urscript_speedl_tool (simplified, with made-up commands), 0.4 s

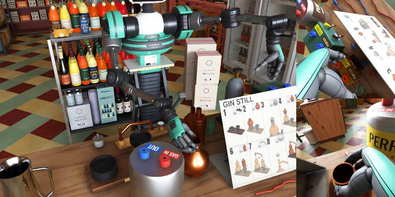R 176 656 844, 72 68 -14, -19 0 -98, 51, tips 16 12 125, 21 75 125, 4 81 125, -12 73 122, -28 73 109. L 502 425 1027, -48 87 -10, -82 -49 -29, 96, tips 15 12 123, 21 -106 124, 4 -106 125, -13 -107 122, -28 -104 102. Base. Camera 811, -1 46 89, 100 3 0

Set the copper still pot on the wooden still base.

right: speedl(in_tool([0.010, -0.002, -0.010, 0.00, 0.00, 0.00]), a=5)
right: rq_move(163)
right: set_thumb([0.006, 0.037, -0.021])
right: set_index([0.000, -0.025, -0.011])
right: set_middle([0.000, -0.019, -0.006])
right: set_ring([0.000, -0.015, -0.005])
right: set_little([0.000, -0.009, 0.000])
left: speedl(in_tool([0.000, 0.000, 0.000, 0.00, 0.00, 0.00]), a=5)
left: rq_move(0)
left: set_thumb([0.000, 0.000, 0.000])
left: set_index([0.000, 0.000, 0.000])
left: set_middle([0.000, 0.000, 0.000])
left: set_ring([0.000, 0.000, 0.000])
left: set_little([0.000, 0.000, 0.000])
set_base([0.000, 0.000, 0.000])
